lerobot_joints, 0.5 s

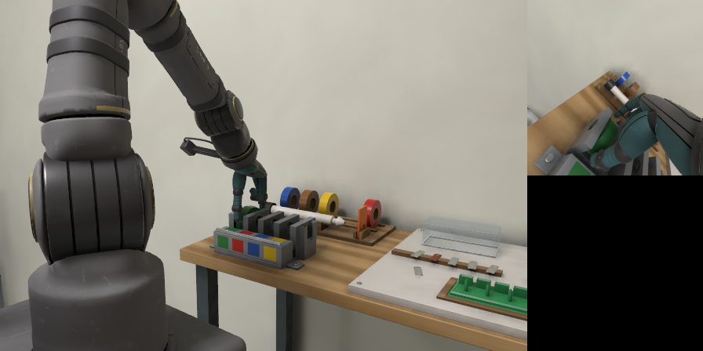R joints -61 14 -41 122 -8 11 27, 471 153 55, 0 2 -100, 100 8 0, 44, tips 13 0 104, 13 78 106, 5 36 60. Torso joints 516. Base. Camera -190 -418 301, 76 62 -20, 63 -77 0
{"j1.pos": -61.4, "j2.pos": 13.8, "j3.pos": -41.4, "j4.pos": 122.5, "j5.pos": -7.7, "j6.pos": 11.4, "j7.pos": 26.7, "grip.pos": 55, "thumb_x.pos": 12.7, "thumb_y.pos": 0.0, "thumb_z.pos": 104.5, "index_x.pos": 12.7, "index_y.pos": 77.5, "index_z.pos": 105.6, "middle_x.pos": 5.2, "middle_y.pos": 36.2, "middle_z.pos": 60.1, "t1.pos": 516.0, "forward.pos": 0.0, "left.pos": 0.0, "turn_left.pos": 0.0}

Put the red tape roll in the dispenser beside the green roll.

{"j1.pos": -38.6, "j2.pos": 16.9, "j3.pos": -29.2, "j4.pos": 107.9, "j5.pos": 11.2, "j6.pos": 20.5, "j7.pos": -0.3, "grip.pos": 55, "thumb_x.pos": 12.8, "thumb_y.pos": 0.2, "thumb_z.pos": 104.5, "index_x.pos": 13.0, "index_y.pos": 77.6, "index_z.pos": 105.6, "middle_x.pos": 5.2, "middle_y.pos": 36.6, "middle_z.pos": 61.9, "t1.pos": 516.0, "forward.pos": 0.0, "left.pos": 0.1, "turn_left.pos": 0.0}
